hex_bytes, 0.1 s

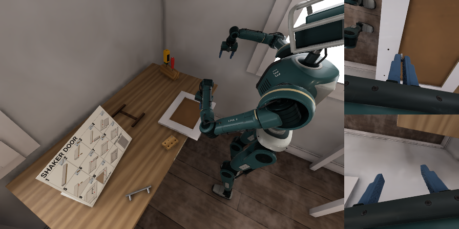R 437 666 1195, 2 97 23, -99 0 11, 75. L 222 821 777, 0 100 0, -88 0 48, 6. Base. Camera 1719, 2 75 66, 100 -2 0

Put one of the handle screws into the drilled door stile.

8008008008008008005286D47A0831800800800FFE800800800
